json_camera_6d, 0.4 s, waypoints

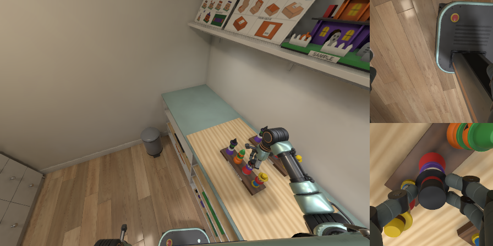R 384 221 691, 0 71 71, 37 -66 66, 30, tips 0 -24 146, 12 24 147, -12 23 147. L -253 583 561, 0 70 71, 100 -3 3, 126, tips 0 75 145, 12 -74 147, -12 -74 147. Base. Camera 1614, 0 -70 -71
{"right": {"position": [0.384, 0.221, 0.691], "rotation": [-0.930, -0.259, 0.262, 0.368, -0.660, 0.655], "gripper": 0.030, "thumb": [0.000, -0.024, 0.146], "index": [0.012, 0.024, 0.147], "middle": [-0.012, 0.023, 0.147]}, "left": {"position": [-0.253, 0.583, 0.561], "rotation": [-0.044, -0.711, 0.702, 0.999, -0.031, 0.032], "gripper": 0.126, "thumb": [0.000, 0.075, 0.145], "index": [0.012, -0.074, 0.147], "middle": [-0.012, -0.074, 0.147]}, "base": [0.000, 0.000, 0.000]}

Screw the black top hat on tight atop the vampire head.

{"right": {"position": [0.384, 0.221, 0.691], "rotation": [-0.983, -0.128, 0.132, 0.184, -0.697, 0.693], "gripper": 0.028, "thumb": [0.000, -0.022, 0.146], "index": [0.012, 0.021, 0.147], "middle": [-0.012, 0.021, 0.147]}, "left": {"position": [-0.253, 0.583, 0.560], "rotation": [-0.044, -0.712, 0.701, 0.999, -0.030, 0.033], "gripper": 0.126, "thumb": [0.000, 0.075, 0.145], "index": [0.012, -0.074, 0.147], "middle": [-0.012, -0.074, 0.147]}, "base": [0.000, 0.000, 0.000]}
